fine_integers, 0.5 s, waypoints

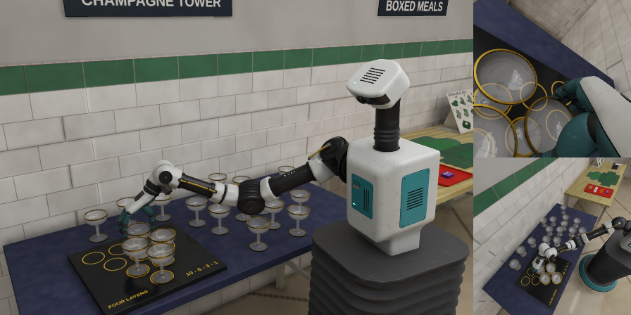R 629 -486 123, 0 0 -100, 100 3 0, 79, tips 15 1 124, 21 95 126, 4 95 125, -13 91 122, -28 91 109. Base. Camera 819 786 825, -38 -86 -33, -92 40 0
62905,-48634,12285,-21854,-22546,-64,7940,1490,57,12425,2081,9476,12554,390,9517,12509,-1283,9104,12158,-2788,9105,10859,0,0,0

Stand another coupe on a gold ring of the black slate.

62882,-48597,12226,-21854,-22536,-61,9600,1485,-1317,12304,2100,10586,12429,382,10688,12504,-1293,10389,12185,-2788,10420,10251,-8,-11,1
